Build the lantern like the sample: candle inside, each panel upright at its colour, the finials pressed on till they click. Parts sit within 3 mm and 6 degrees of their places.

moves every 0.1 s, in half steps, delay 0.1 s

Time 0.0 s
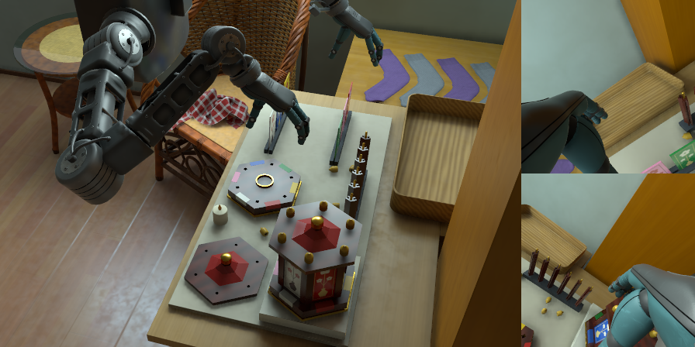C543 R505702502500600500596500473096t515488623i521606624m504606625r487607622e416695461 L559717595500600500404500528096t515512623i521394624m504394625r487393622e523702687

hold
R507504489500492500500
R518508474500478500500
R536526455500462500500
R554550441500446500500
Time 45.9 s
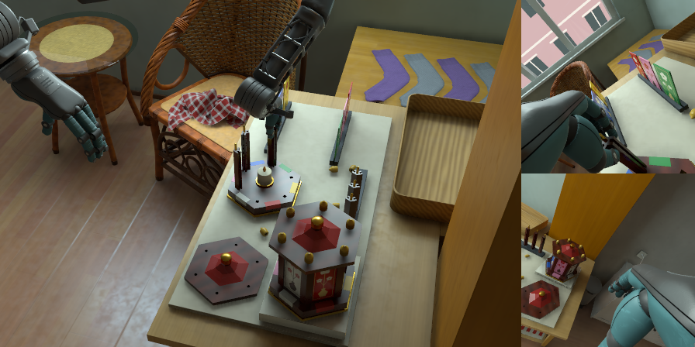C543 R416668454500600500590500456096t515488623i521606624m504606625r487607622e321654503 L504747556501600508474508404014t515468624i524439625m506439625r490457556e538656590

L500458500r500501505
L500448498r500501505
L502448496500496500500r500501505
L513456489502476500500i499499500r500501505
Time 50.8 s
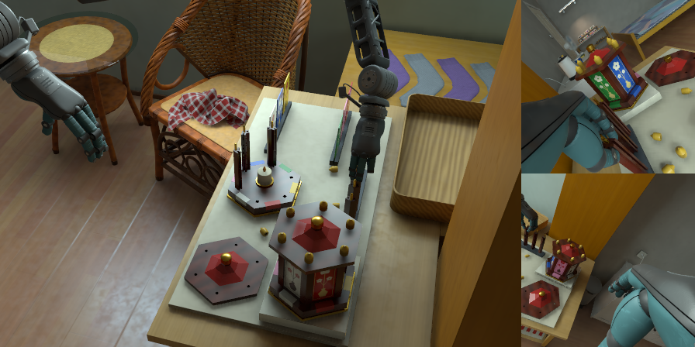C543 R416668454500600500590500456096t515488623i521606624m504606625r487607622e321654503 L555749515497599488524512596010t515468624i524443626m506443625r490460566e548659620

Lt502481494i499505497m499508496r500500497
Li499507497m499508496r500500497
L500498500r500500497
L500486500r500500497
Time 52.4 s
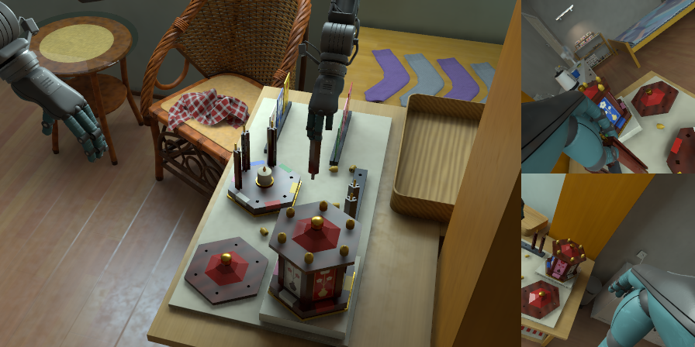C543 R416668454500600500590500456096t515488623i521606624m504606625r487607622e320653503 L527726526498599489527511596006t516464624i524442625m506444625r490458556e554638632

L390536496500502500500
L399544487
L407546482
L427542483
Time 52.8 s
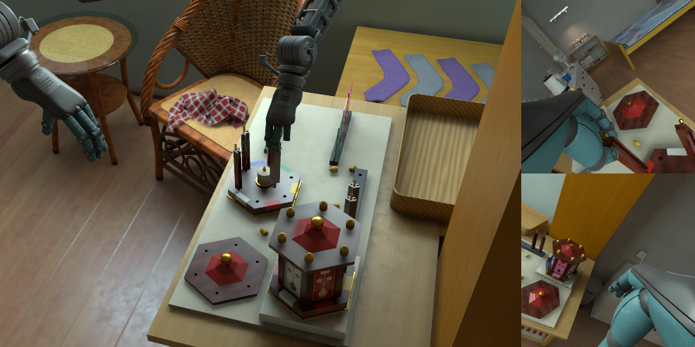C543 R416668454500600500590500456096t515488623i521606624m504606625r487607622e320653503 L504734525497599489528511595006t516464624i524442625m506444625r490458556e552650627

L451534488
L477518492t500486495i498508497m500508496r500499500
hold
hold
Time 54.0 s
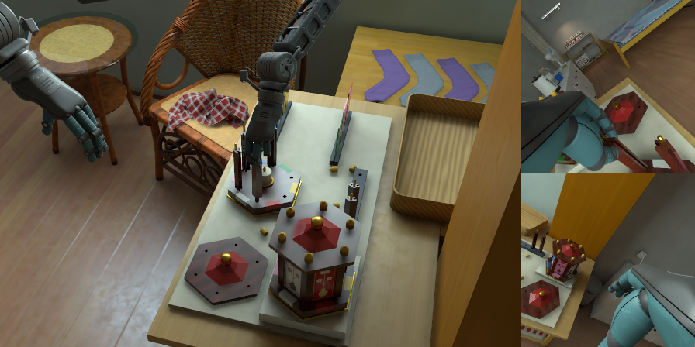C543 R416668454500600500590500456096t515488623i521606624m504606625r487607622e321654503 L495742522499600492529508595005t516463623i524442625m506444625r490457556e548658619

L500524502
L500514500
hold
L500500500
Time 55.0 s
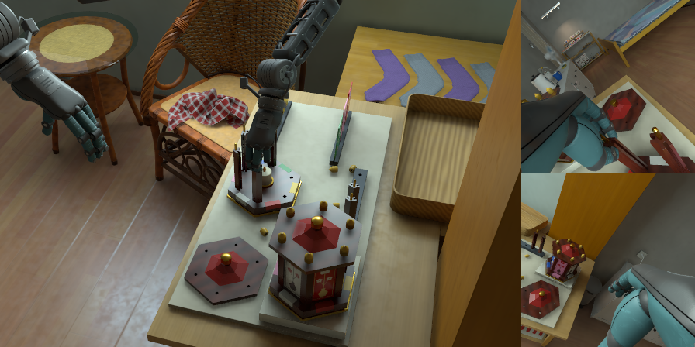C543 R416668454500600500590500456096t515488623i521606624m504606625r487607622e321654503 L495746522499600492529508595007t516464624i524441625m506443625r490457556e547661618

L500502500t500502500
L500498500i500498500m500497500r500501501
L500478500t500501500m500498500r500502505
L500456498t500502500i500499500m500498500r500503507
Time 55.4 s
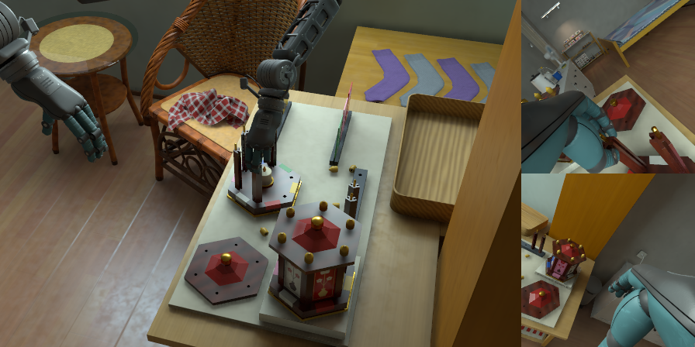C543 R416668454500600500590500456096t515488623i521606624m504606625r487607622e321654503 L495746522499600492529508595014t516467624i524438625m506439625r490457556e547661618

L500446498r500502506
L502446498i500499500r500501505
L519444494e514458501
L539442485e516448499
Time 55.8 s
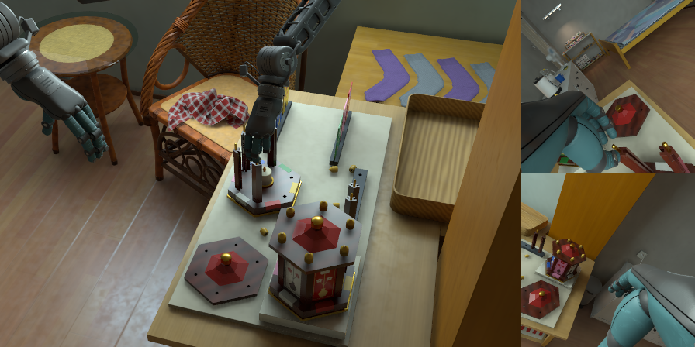C543 R416668454500600500590500456096t515488623i521606624m504606625r487607622e321654503 L495736522499600492529508595017t515469624i524437625m506437625r490460564e549656620

L569446472
L596458464
L610472460
L616488462
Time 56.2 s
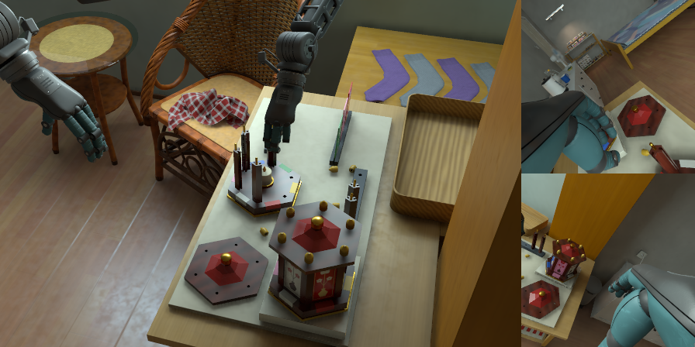C543 R416668454500600500590500456096t515488623i521606624m504606625r487607622e321654503 L509725517499600492530508595017t516469624i524437625m506437625r490460565e552644619

L616506464
L616522466
L609536472498498502500
L600548479496498502500
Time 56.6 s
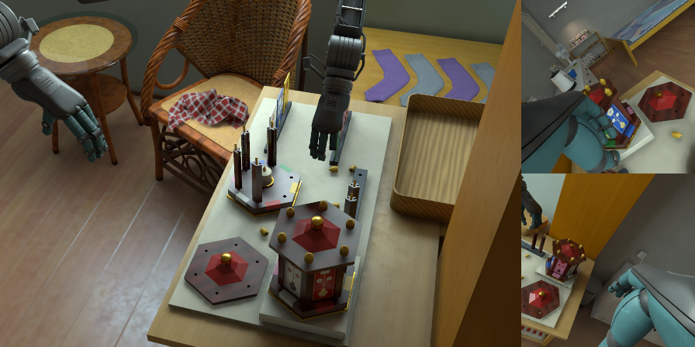C543 R416668454500600500590500456096t515488623i521606624m504606625r487607622e321654503 L534725508498600492530508595017t516469624i524437625m506437625r490460565e552642616

L575550487496500500500
L551542493
L526524496498500500500
hold
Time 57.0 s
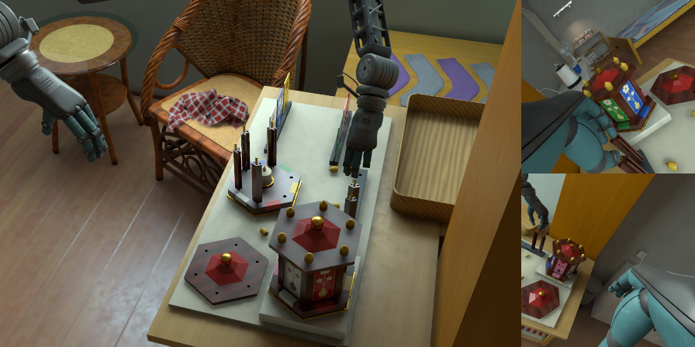C543 R416668454500600500590500456096t515488623i521606624m504606625r487607622e321654503 L551735505497599490529511595017t516469624i524437625m506437625r490460565e549653613

hold
hold
L498504500500498498500
L498508500500494498500
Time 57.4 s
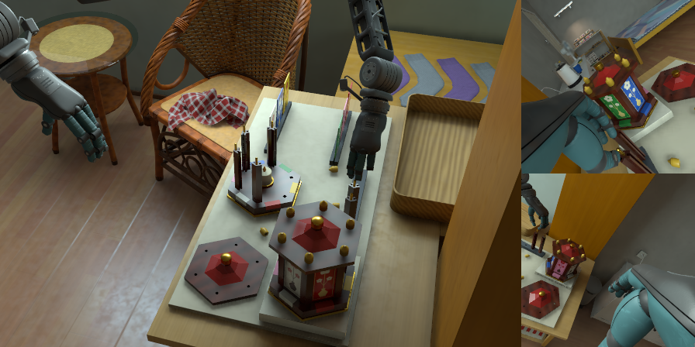C543 R416668454500600500590500456096t515488623i521606624m504606625r487607622e321654503 L552736504497599489529511595017t516469624i524437625m506437625r490460565e549654613

L498510500
L500514500
L500526502
L498540502
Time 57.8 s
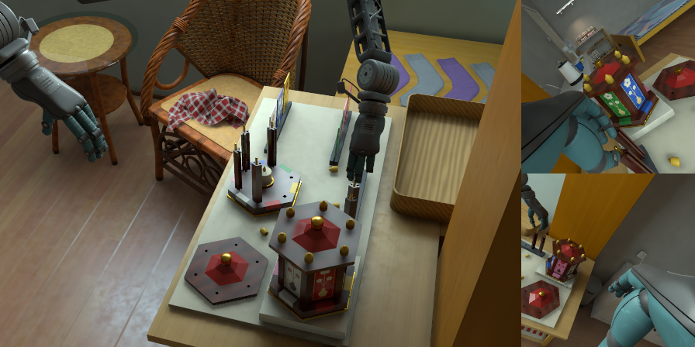C543 R416668454500600500590500456096t515488623i521606624m504606625r487607622e321654503 L552738504498599489526511596017t516469624i524437625m506437625r490460565e548654612

L498548500
L500546500
L500528500
L500510500
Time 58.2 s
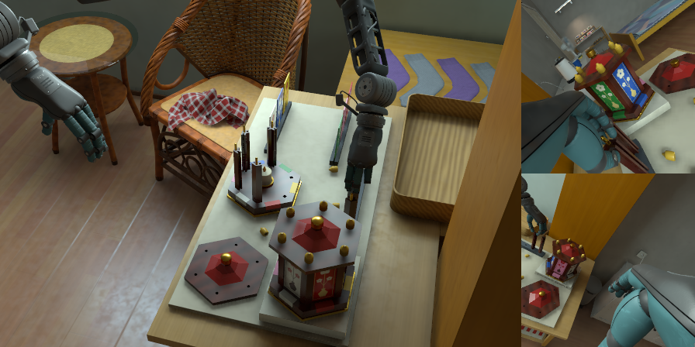C543 R416668454500600500590500456096t515488623i521606624m504606625r487607622e321654503 L551747505498599489526511596017t516469624i524437625m506437625r490460565e545661610

hold
hold
L502500500t499497500i500504500m500505500
L502500500498498500500e502496498
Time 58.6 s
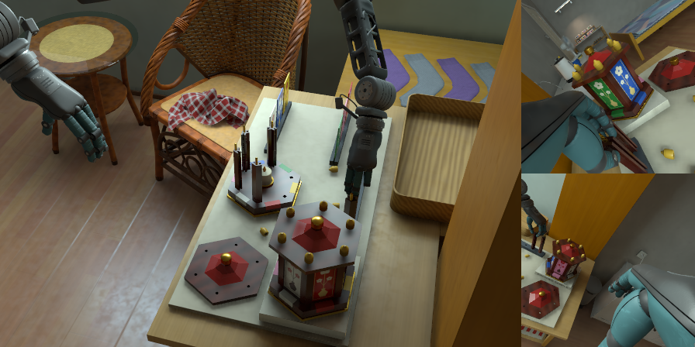C543 R416668454500600500590500456096t515488623i521606624m504606625r487607622e321654503 L551749504498599489526511596017t516469624i524437625m506437625r490460565e545662610

Lm500505500
Lt500497500i500504500m500505500
Lm500505500
Lt500502501i500504501m501500500
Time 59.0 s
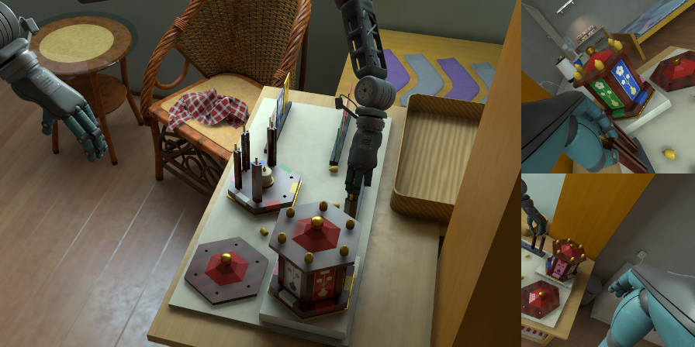C543 R416668454500600500590500456096t515488623i521606624m504606625r487607622e321654503 L552748504498599488526512596009t515466624i524442625m506443626r490460565e545661610

Lt500502500i500505500m500499499
L500502500i499506500
Lt501494499i499502499m500503499
L500498500t501487497i499503498m500506498r500499498
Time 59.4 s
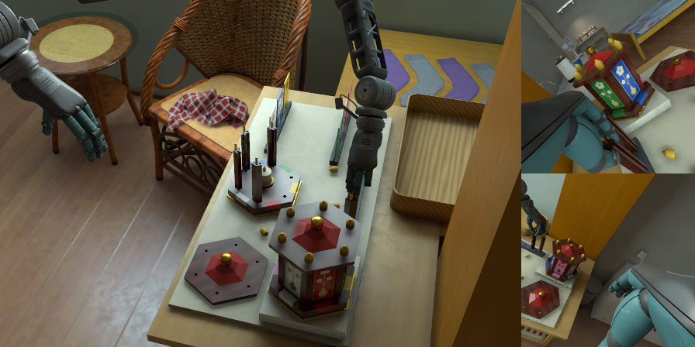C543 R416668454500600500590500456096t515488623i521606624m504606625r487607622e321654503 L552749504498599488525512596010t515469624i524446626m506442625r490460565e545661610

L500486500t502484496i499504498m500507498r500500497
L500472500t501487496i498506498r500500497
L500464500r500500497
L500462500i498507497m499507497r500500497
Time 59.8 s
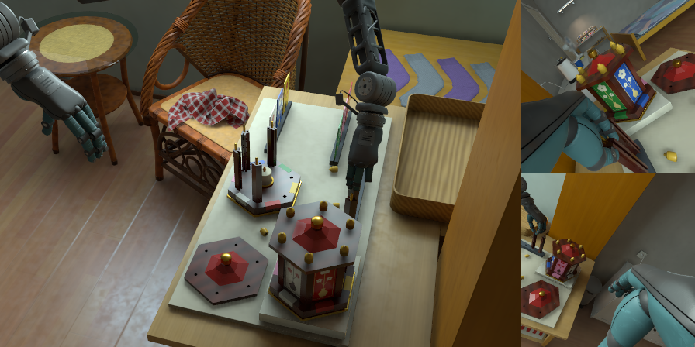C543 R416668454500600500590500456096t515488623i521606624m504606625r487607622e321654503 L552745504498599488525512596006t515466624i524444626m507444625r490460562e546659611

L504450500500490502500r500500497
L506434503500480502500e525434514
L507434507500474500500t501487496r500499497e525414508
L509444509500472500500t502485495i499507497e518414502
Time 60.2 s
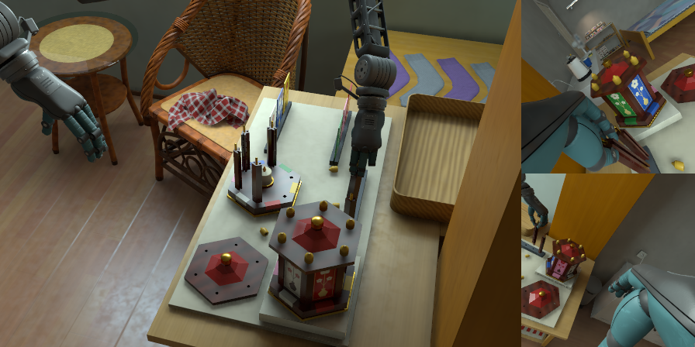C543 R416668454500600500590500456096t515488623i521606624m504606625r487607622e321654503 L553733505499599488516512598006t515466624i524445625m506445625r490460559e550650614

L509450511502470502500t502484494i499508497m500508496r500499498e511430507
L509450513502470502500t502483494i498508497r500499499e510458523
L507458517502466502500r500499499e509482537
L502466522500462502500m499509496r500499499e506500541
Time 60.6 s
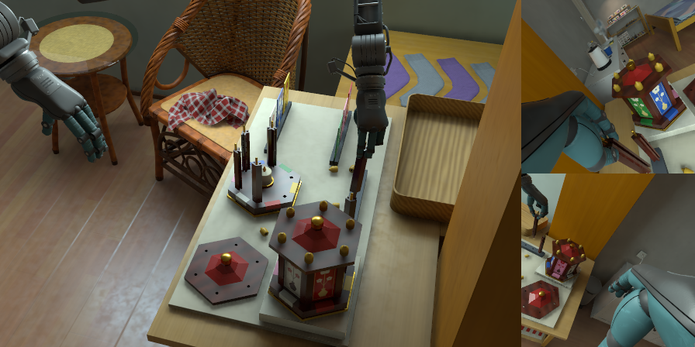C543 R416668454500600500590500456096t515488623i521606624m504606625r487607622e321654503 L555722508501599489494511599006t515465624i524445625m507444625r490458557e553635616

L502468520500458500500e503506534
L502476524500452500500t501485495m499508496e501514532
L493484535500440500500t501487496i499507498m499507497r500499500e501518530
L480494546500430500500t501485495i499508497m499508496e500518518
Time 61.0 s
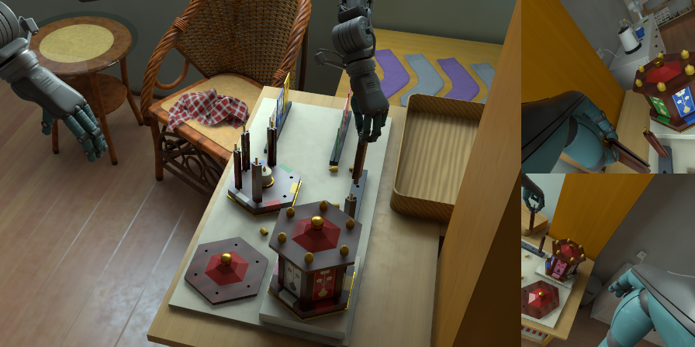C543 R416668454500600500590500456096t515488623i521606624m504606625r487607622e320653503 L555716513504599490461511591006t515465624i523445625m506445625r490457556e554636624

L463504549500428500500t501483495m500509496
L451522552500426500500
L437536555500426500500t501483494
L425548555502426500500m499509495e483546442
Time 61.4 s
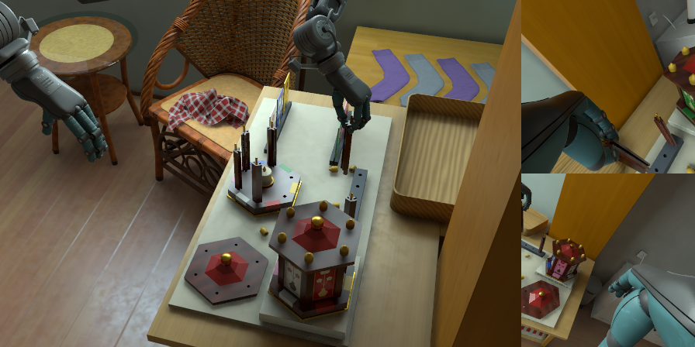C543 R416668454500600500590500456096t515488623i521606624m504606625r487607622e321654503 L547719525509599493419511558006t515466624i524445625m507445625r490456556e554641625

L413558556502428500500e476554432
L407564554502430500500e466566429
L403568553504432500500e456578434
L412564544504438500500e451576443
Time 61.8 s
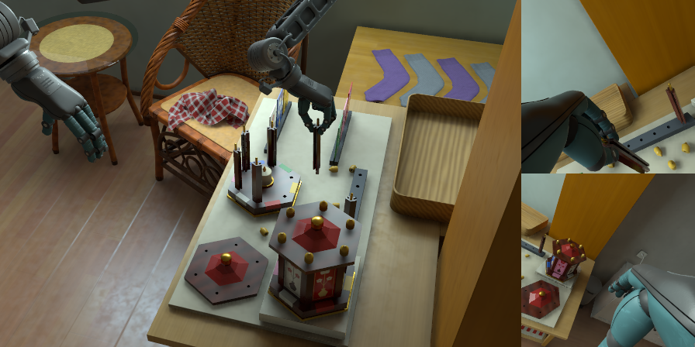C543 R416668454500600500590500456096t515488623i521606624m504606625r487607622e321654503 L529730537511599498401511508006t515466624i524445625m507445625r490456556e549653613

L433550532502450500500e457562460
L458532520502466500500e470540475
L481514508502484500500t501488496i498505498m499507497
hold
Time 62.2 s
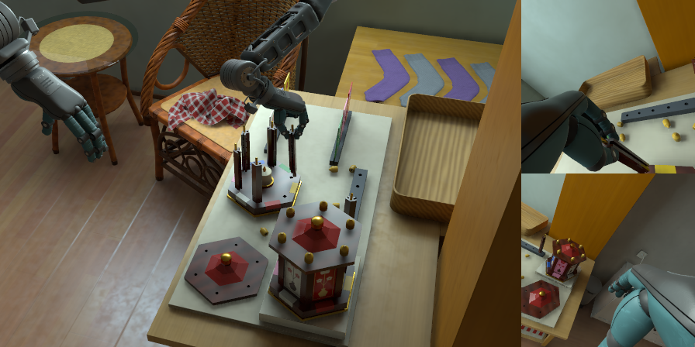C543 R416668454500600500590500456096t515488623i521606624m504606625r487607622e321654503 L516740543511599503403511476006t515466624i524445625m507445625r490456556e540666604

L500500500
hold
L502500500502498504500
L506504499505494510500
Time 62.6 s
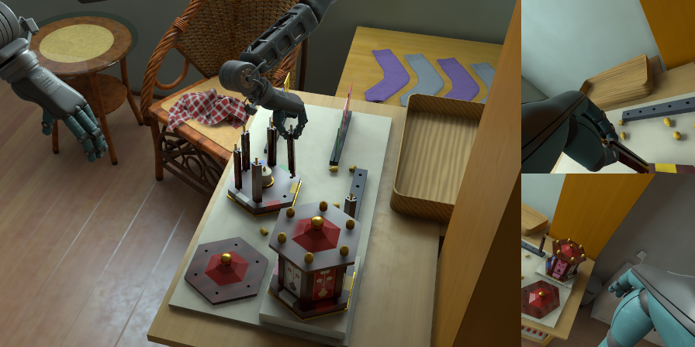C543 R416668454500600500590500456096t515488623i521606624m504606625r487607622e321654503 L516740543510599503404511476006t515466624i524445625m506445625r490456556e539667603

L508506499507494511500
L504506500505496507500
L500506500
hold
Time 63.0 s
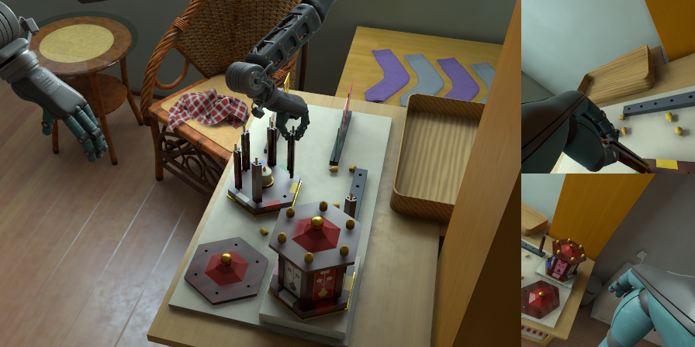C543 R416668454500600500590500456096t515488623i521606624m504606625r487607622e321654503 L517741543504600507404506473006t515466624i524445625m506445625r490456556e540667604

hold
hold
L500500500500502500500
L500502500
L502510500
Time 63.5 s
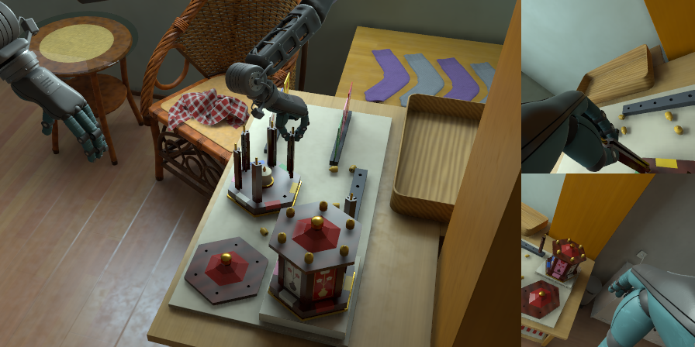C543 R416668454500600500590500456096t515488623i521606624m504606625r487607622e321654503 L517741543504600507404506473006t515466624i524445625m506445625r490456556e539667604

L500520500
L500526500
L500524500
L500514500
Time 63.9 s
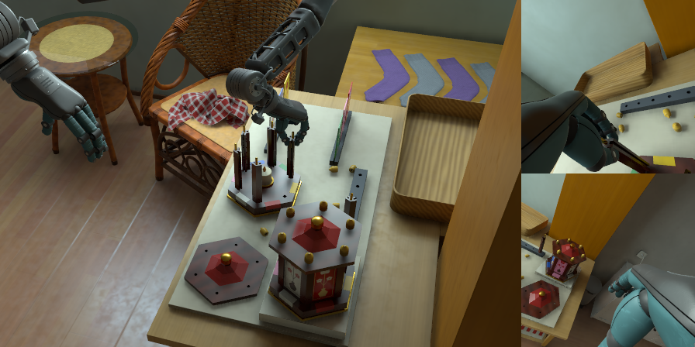C543 R416668454500600500590500456096t515488623i521606624m504606625r487607622e321654503 L517746543504600507404506473006t515466624i524445625m506445625r490456556e539669604

L500506500t500488496i499505498m499508496
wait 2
Lt500491497i499503499m500505497
L500502500t500497499i500501500m500502499
Lt500501500i500499500m500499500
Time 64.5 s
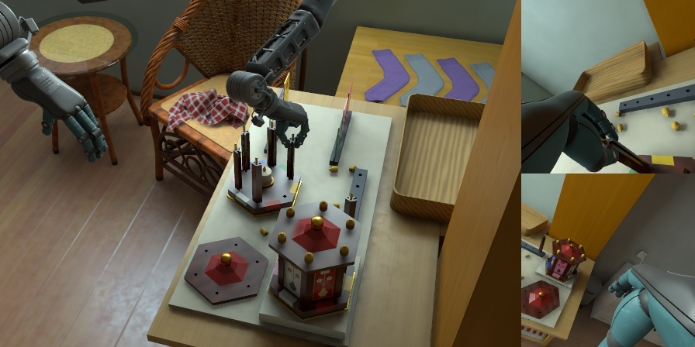C543 R416668454500600500590500456096t515488623i521606624m504606625r487607622e321654503 L517747543504600507404506473007t515466624i524444625m506445625r490456556e538669604

Lt500503500i500497500m500497500
Lt500505500i500495500m500495500
L500498500
L500478500t500501500i500495500m500496500r500501503
L500458500m500497500r500503506
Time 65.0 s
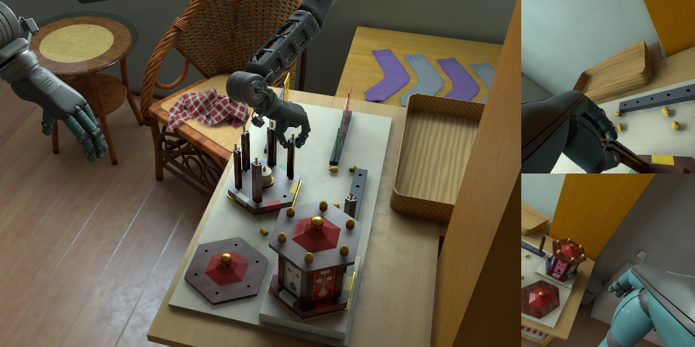C543 R416668454500600500590500456096t515488623i521606624m504606625r487607622e321654503 L517747543504600507404506473016t514471624i524440625m506440625r490456556e538669604

L500448500r500503507e514476501
L502448496500504500500r500502506
L516454483500522500500r500500504
L531458469500542500500
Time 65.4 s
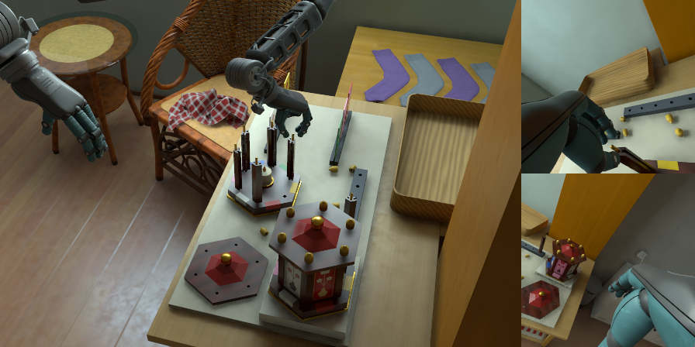C543 R416668454500600500590500456096t515488623i521606624m504606625r487607622e321653503 L517737543504600507403506475019t515470624i524437625m506437625r490460563e541665604

L551450446500556500500
L565438428498564498500r500500501e533432515
L572434418496568498500e532430523
L570436418496572500500e527440533
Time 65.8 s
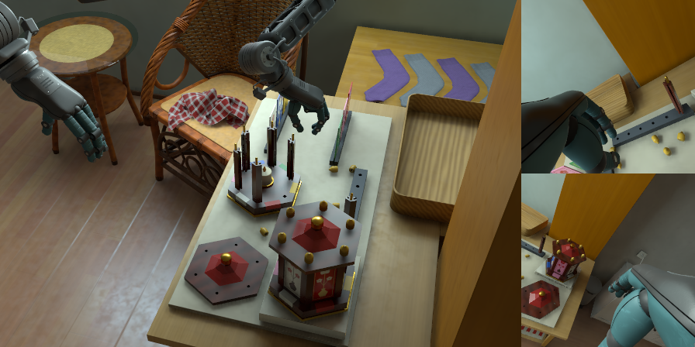C543 R416668454500600500590500456096t515488623i521606624m504606625r487607622e321654503 L527726532507600504401507513019t515470624i524437625m506437625r490459565e547654607

L565442420498574500500e521452534
L561450421496574500500e515460530
L553462424496574502500e512466525
L544474432496574502500e508474519
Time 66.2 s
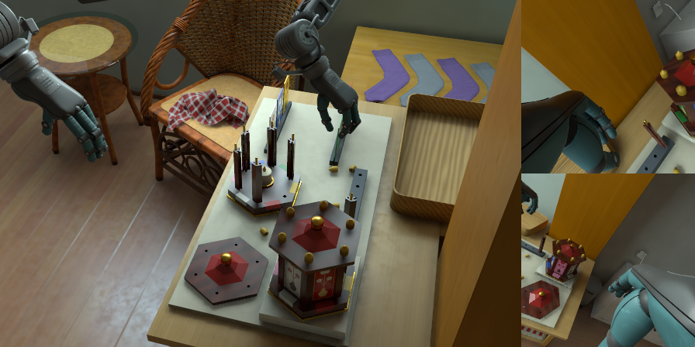C543 R416668454500600500590500456096t515488623i521606624m504606625r487607622e321654503 L542713514509600498422508562019t515470624i524437625m506437625r490459566e551643613

L534492439496574502500e504482504
L525506448496572504500
L514520461496562504500
L507528472496550502500e494492473
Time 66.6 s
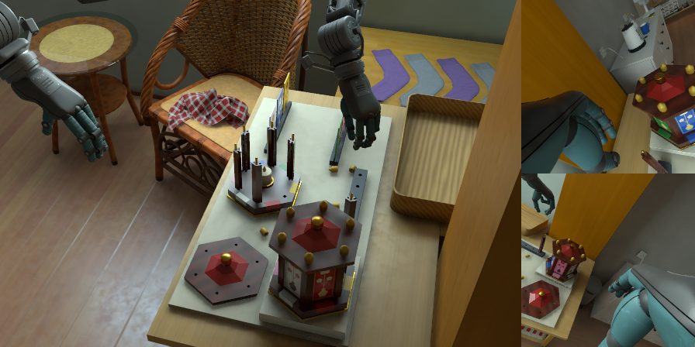C543 R416668454500600500590500456096t515488623i521606624m504606625r487607622e321654503 L549710500505600493467508594019t515470624i524437625m506437625r490459566e552638614

L502534480498544502500
L502540482498540502500
L499556488498538500500
L497564490498538500500
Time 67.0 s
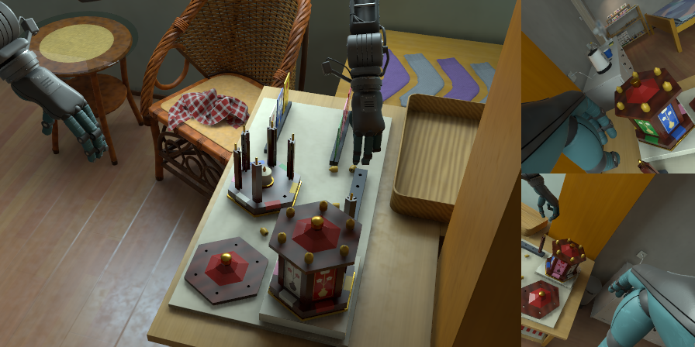C543 R416668454500600500590500456096t515488623i521606624m504606625r487607622e320653503 L550717495500599490501510599019t515470624i524437625m506437625r490459566e551638608

L495568491498536500500e475586484
L496568498498528500500e473584486
L498560502500520500500
L500532500500510500500
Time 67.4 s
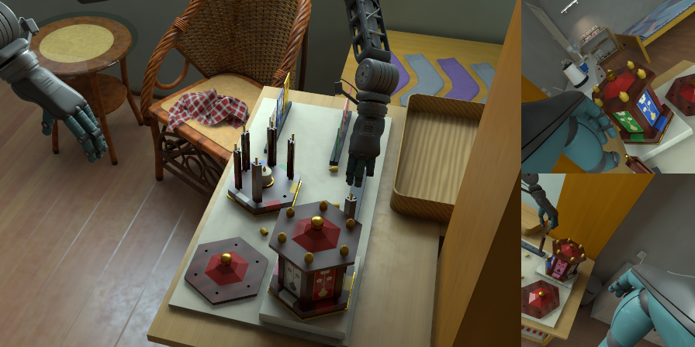C543 R416668454500600500590500456096t515488623i521606624m504606625r487607622e321654503 L549732493497599489525511596019t515470624i524437625m506437625r490459566e546654604

hold
L500500502
hold
hold
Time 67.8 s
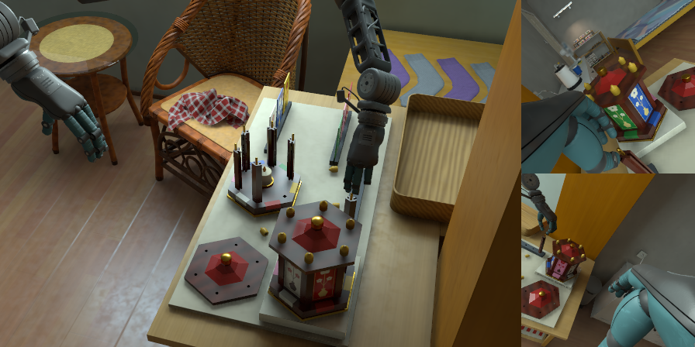C543 R416668454500600500590500456096t515488623i521606624m504606625r487607622e321654503 L549736493497599489529511595019t515470624i524437625m506437625r490459566e544658603

L500504498500496500500
L498508498500494500500
L498510500500496500500
L500512500
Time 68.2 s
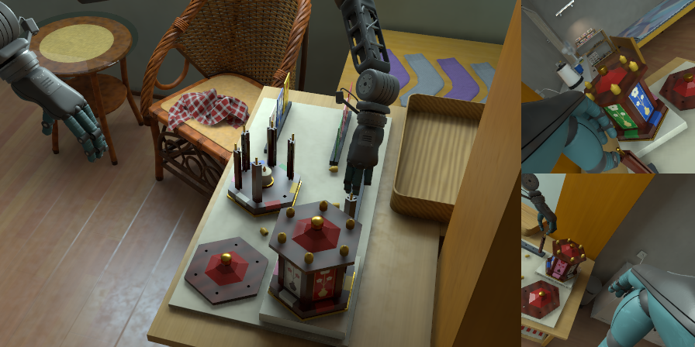C543 R416668454500600500590500456096t515488623i521606624m504606625r487607622e321654503 L549736493497599489527511596019t515470624i524437625m506437625r490459566e544658603

L500526500
L498540500
L498550502
L500544502
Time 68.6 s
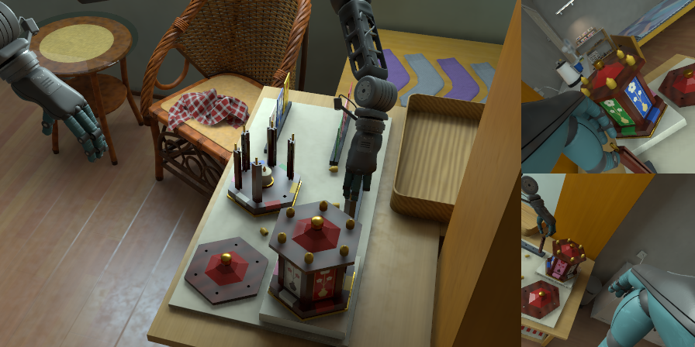C543 R416668454500600500590500456096t515488623i521606624m504606625r487607622e321654503 L548742493497599489527511596019t515470624i524437625m506437625r490459566e542662602

L500528500
hold
L502500500
hold
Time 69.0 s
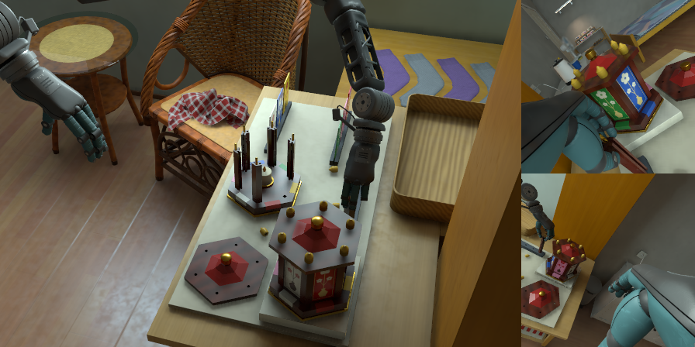C543 R416668454500600500590500456096t515488623i521606624m504606625r487607622e321654503 L548748493497599489527512596019t515470624i524437625m506437625r490459566e539666600

hold
hold
L500502498500502500500t500495500i500505500m501504500
hold
L500502498502502500500i500505500m500504500
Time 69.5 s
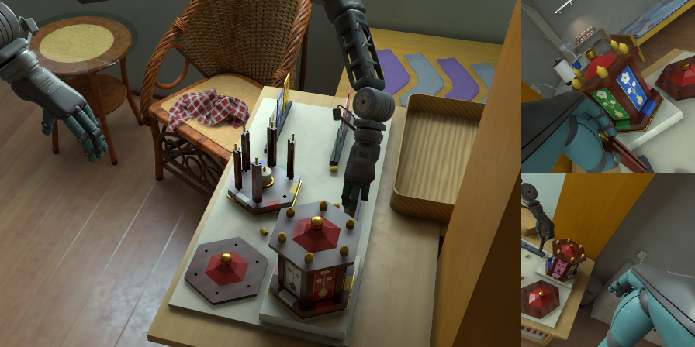C543 R416668454500600500590500456096t515488623i521606624m504606625r487607622e321654503 L549748493497599489527512596017t515469624i524438625m506438625r490459566e538666600

Lt500496500i500506500m500504500
Lt500501500i500506500m500504500
Lt501499500i500502500m500499500
Lt501492498i499503499m500501499r500500499
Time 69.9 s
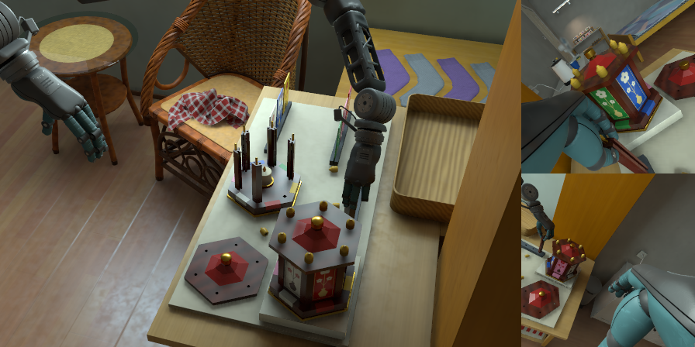C543 R416668454500600500590500456096t515488623i521606624m504606625r487607622e321654503 L549749493497599490528511595009t514467625i524444626m507442625r490459566e538666599

Lt502484495i498504497m499504498r500500497
Lt502484495i498506497m499506498
L500498500t502486495i498508496m499506497r500500497
L500484500i498510497m500507497r500500497
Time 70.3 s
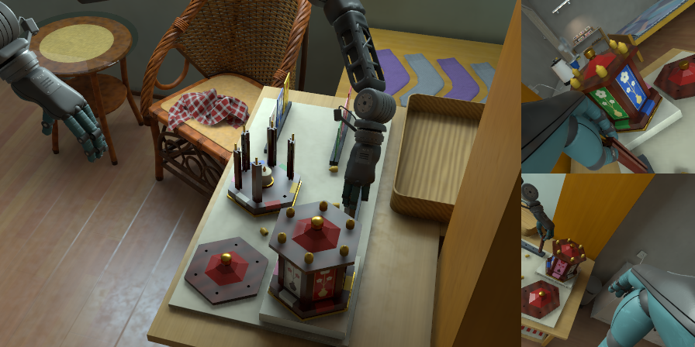C543 R416668454500600500590500456096t515488623i521606624m504606625r487607622e321654503 L549749493497599490528511595006t515464624i524443626m506442625r490459564e538666599

L500472500t502486495
L502466500r500500497
L502464504500498500500t502485495e521470514
L503458516500490500500r500499497
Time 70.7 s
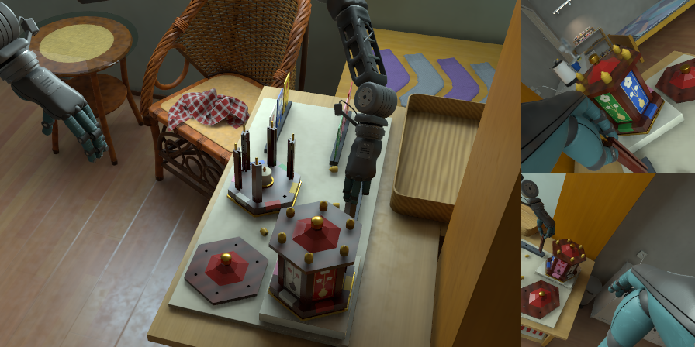C543 R416668454500600500590500456096t515488623i521606624m504606625r487607622e321654503 L549744493497599490528511595006t515464624i524444626m506443625r490459560e540663601

L505456535500482500500t502484494m500507497
L499468552500476500500r500499498
L494480564500474500500
L492488570500474502500i498510496r500499499
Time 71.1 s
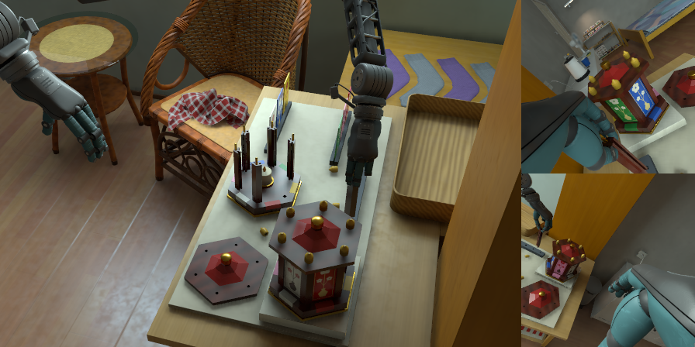C543 R416668454500600500590500456096t515488623i521606624m504606625r487607622e321654503 L549735500499599489516511598006t515464624i524444626m507443625r490458557e548653610

L488492567500474502500
L479498558500474502500
L473502552500472502500
L473502552500472500500
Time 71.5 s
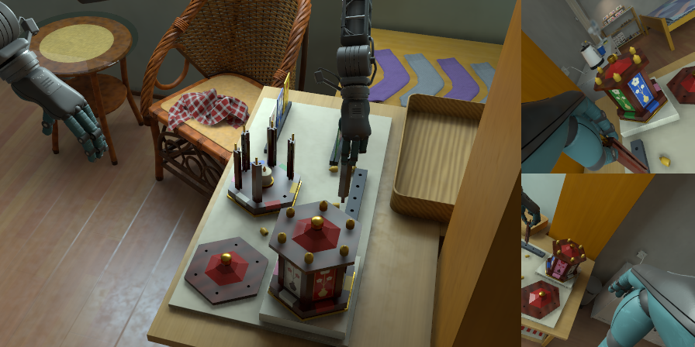C543 R416668454500600500590500456096t515488623i521606624m504606625r487607622e321654503 L547734514501599489497511599006t515464624i524444626m507443625r490457556e552647624

L469502551502470500500
L443508551502460500500
L411514546500448498500
L387514524498442498500
